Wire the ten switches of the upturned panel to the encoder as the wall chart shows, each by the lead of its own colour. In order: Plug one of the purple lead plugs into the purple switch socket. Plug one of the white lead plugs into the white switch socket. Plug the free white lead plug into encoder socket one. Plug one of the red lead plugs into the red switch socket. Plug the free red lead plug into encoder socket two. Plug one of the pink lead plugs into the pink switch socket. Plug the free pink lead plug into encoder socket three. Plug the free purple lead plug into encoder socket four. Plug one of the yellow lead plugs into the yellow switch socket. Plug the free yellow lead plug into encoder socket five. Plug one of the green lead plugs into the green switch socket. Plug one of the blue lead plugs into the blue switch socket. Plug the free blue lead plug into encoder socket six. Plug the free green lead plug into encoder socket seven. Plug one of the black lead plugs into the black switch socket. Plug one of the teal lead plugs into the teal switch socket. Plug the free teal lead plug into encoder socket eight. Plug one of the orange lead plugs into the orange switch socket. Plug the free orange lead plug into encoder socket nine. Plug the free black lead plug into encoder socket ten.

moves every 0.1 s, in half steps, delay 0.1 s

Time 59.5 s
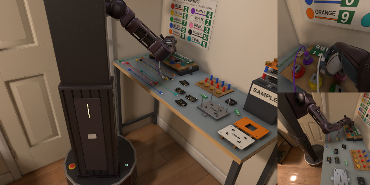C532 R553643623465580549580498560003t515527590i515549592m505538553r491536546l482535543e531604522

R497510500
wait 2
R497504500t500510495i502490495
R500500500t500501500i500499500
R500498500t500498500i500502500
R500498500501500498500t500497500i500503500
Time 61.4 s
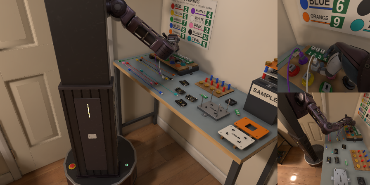C532 R557639617465580548580498560009t514524591i514555592m505537560r491534551l482533547e534600517

Rl501500501
R499492502r500500502l500500501e507486500
R499482502l500500501e507474500
R498468499r500500502l500500501e504464501
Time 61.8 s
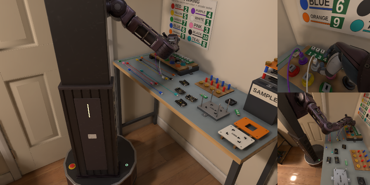C532 R557638617465580548580498560009t515524591i514555592m505536562r492534553l482533548e534599517

R498456499e500458500
R497444500l501500501e502452501
R497444500e502450501
R497448500e502450501
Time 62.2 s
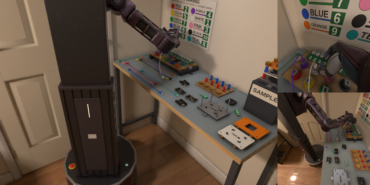C532 R557628617465580548580498560009t515524591i514555592m505536562r492534555l482533549e535591517

R497452500e502452501
R497454500e502454501
R497454500e502454501
R497454500e502454501
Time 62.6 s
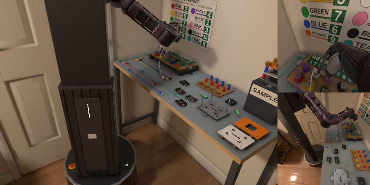C532 R557619617465580548580498560009t515524591i514555592m505536562r492534555l482533550e535581517

R499456502e500454503
R499454502e500452503
R497452500e500452503
R497452500e502452501
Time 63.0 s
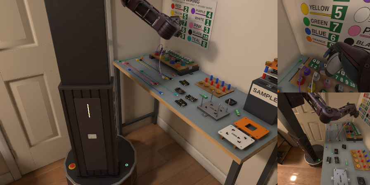C532 R557610617465580548580498560009t515524591i514555592m505536562r492534555l482533550e535572517

R497454500e502454501
R497456500e502454501
R497464500e499458502
R497478500e498468503
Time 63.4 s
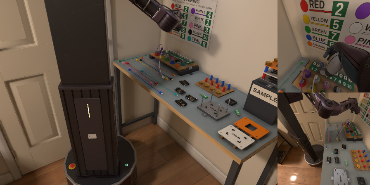C532 R557601617465580548580498560009t515524591i514555592m505536562r492534555l482533550e535563517

Re499484502
hold
hold
hold
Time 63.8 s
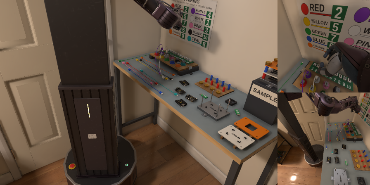C532 R557599617465580548580498560009t515524591i514555592m505536562r492534555l482533550e534559517

hold
R501494488500498493500t500498500i500501500
R505494472502496484500
R505510455503492475500
R504530442504492466500
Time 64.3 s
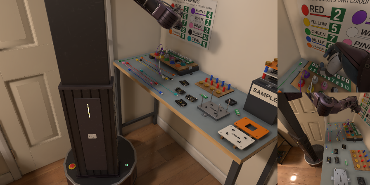C532 R558599615469582548579494561010t514523591i514556592m505536562r492534555l482533550e534558514

R502554431503494458500
R499574421499498453500
R496586416493504451500
R495586418486512454500
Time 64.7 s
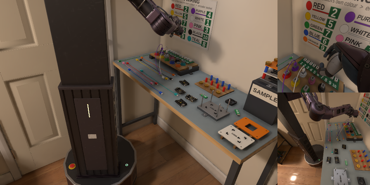C532 R560609601490587549571472564011t514522591i514556592m505536562r492534555l482533550e524565503

R495578428476520458500
R496568441468526465500
R496554450462530473500
R496544458458532480500
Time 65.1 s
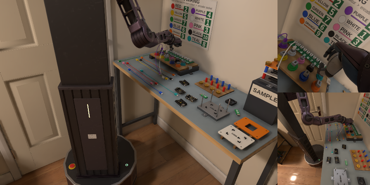C532 R560624585521591535568461562011t514522591i514556592m505536562r492534555l482533550e501579500

R495534465457532484500
R493532468455532488500
R492530470454532489500e466520552
R489526470454532492500e492512543
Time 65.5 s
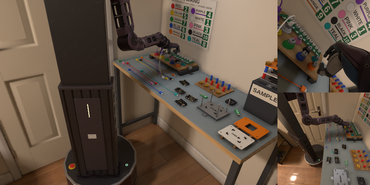C532 R560633576536593501577470556011t514522591i514556592m505536562r492534555l482533550e485587510

R488524469453530494500e497510542
R481526467453530496500e490510549
R471532462452528498500
R463534459451528500500
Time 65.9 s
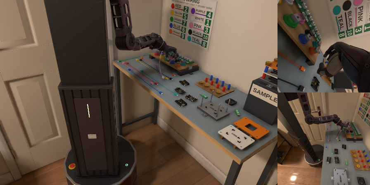C532 R557638568536586465586483547011t514522591i514556592m505536562r492534555l482533550e482589519

R452538457456524500500
R448540459462520502500
R451542463469514502500
R456542469477510501500
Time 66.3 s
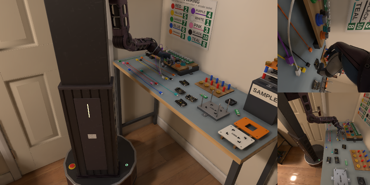C532 R548646559528571436593496536011t514522591i514556592m505536562r492534555l482533550e478590526

R468538480487506501500
R479532488
R490520493
R497508498
